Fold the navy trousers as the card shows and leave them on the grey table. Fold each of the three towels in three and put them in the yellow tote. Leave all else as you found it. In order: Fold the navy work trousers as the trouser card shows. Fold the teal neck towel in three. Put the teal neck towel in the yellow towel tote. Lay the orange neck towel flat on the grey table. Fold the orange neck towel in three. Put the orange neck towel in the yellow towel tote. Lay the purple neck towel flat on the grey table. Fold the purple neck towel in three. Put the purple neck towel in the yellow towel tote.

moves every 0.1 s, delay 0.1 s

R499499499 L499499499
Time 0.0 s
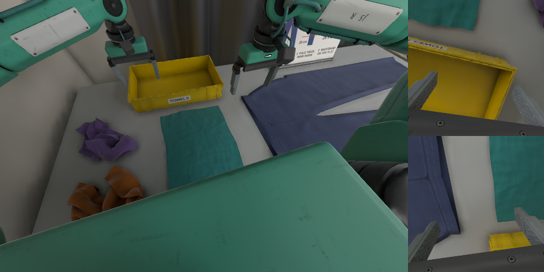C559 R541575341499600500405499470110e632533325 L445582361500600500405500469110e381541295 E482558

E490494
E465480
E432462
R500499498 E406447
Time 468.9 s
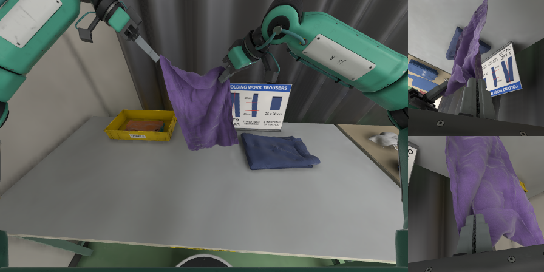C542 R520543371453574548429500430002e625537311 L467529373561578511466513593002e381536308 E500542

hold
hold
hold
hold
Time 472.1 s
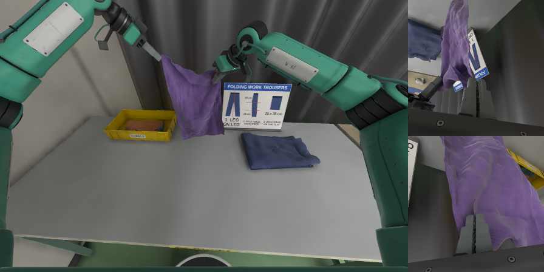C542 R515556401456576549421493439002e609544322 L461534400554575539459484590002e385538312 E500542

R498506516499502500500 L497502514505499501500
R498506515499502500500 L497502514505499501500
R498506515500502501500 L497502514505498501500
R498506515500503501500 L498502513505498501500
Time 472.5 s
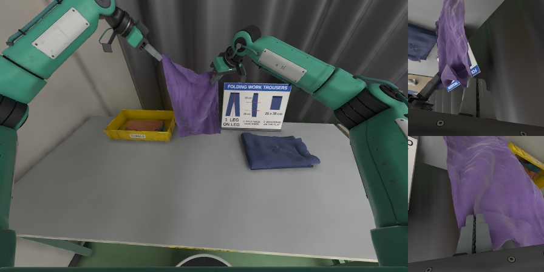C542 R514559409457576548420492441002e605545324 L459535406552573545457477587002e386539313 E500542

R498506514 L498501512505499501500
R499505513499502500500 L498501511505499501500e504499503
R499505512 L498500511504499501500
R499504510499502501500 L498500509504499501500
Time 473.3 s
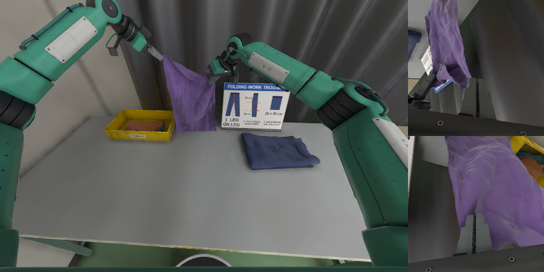C542 R513564420458577549417490445002e596547327 L457537416548568555455466583002e388540314 E500542

R500501504500501500500 L499499504502499500500
R500501503 L500499503
R500501503500501500500 L500499502501500501500
R500500502 L500499501501500501500
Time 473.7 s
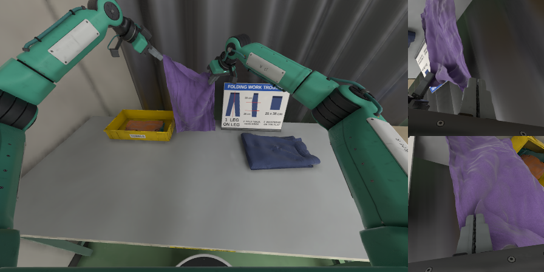C542 R512565422458577549417489445002e594547328 L457538419548567556454464581002e388540315 E500542

R501500501 L500499501
R501499500 L500499500501500500500
L501499499
hold
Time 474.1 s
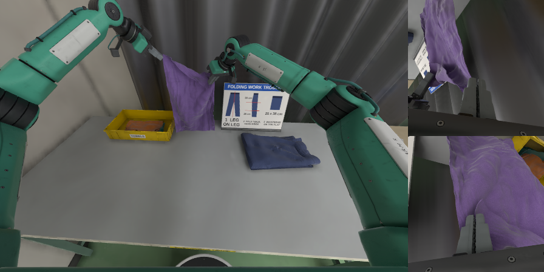C542 R512566423459577549417489446002e594547328 L456538420547567557455463581002e388541315 E500542

hold
hold
hold
L501499498
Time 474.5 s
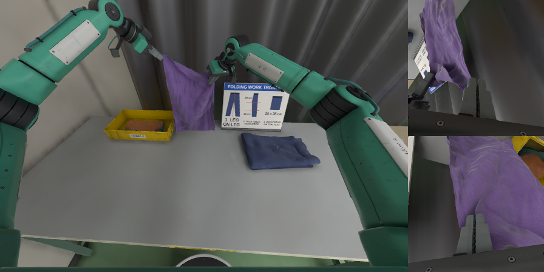C542 R512566423459577549417489446002e594547328 L456538420547567557455463581002e388541315 E500542

hold
hold
hold
hold
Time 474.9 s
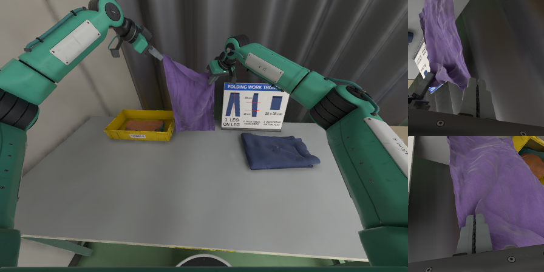C542 R512566423459577549417489446002e594547328 L456538419547567557455463581002e388541315 E500542

hold
hold
hold
hold
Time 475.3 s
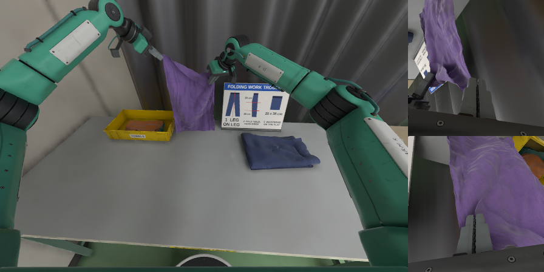C542 R512566423459577549417489446002e594547328 L456538419547567557455463581002e388541315 E500542

hold
hold
hold
hold
R501501498 L501501498
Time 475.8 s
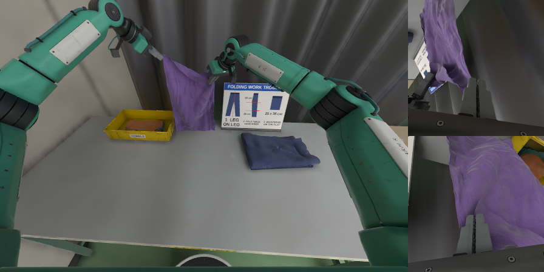C542 R512566423459577549417489446002e594547328 L456538419547567557455463581002e388541315 E500542

R501504497 L502503498
R501508497499500501500 L501505497499500500500
R501510497 L501507496
R501513496 L501509496499500500500
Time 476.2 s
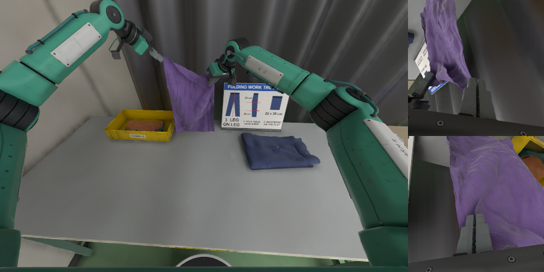C542 R512569423458577548417488446002e595549328 L457540419547567557455464581002e388542314 E500542

R500516494499500500500 L502511495498501500500
R500518493 L502513493498501499500
R500519491499500501500 L501515492498501499500
R500518489498500501500 L501515490497501500500
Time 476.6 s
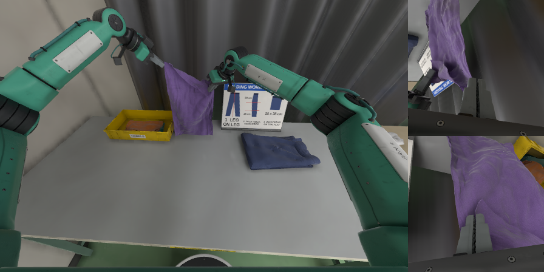C542 R512577420458577547417487446002e597553327 L457547417549569554455466583002e386545314 E500542

R501516487496499500500 L501513488497501500500e496503498
R501515484495498500500 L501512485496501500500
R500514481495497500500 L500511483496502500500
R500511479495497500500 L501510480495502500500
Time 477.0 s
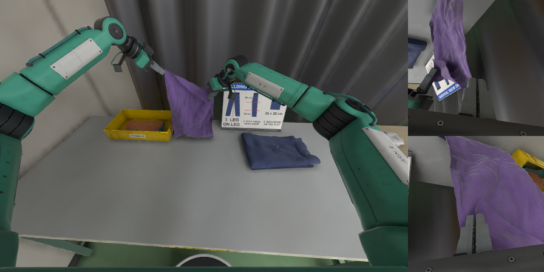C542 R512584414456580541418484445002e600557327 L457552411550571549457471586002e382547311 E500542

R501510478494497500500 L501510478495502500500
R501510476494497500500e506503498 L501509477496502500500
R501509475494497500500 L500509476495502500500
R501508474494496500500 L501508475495502500500
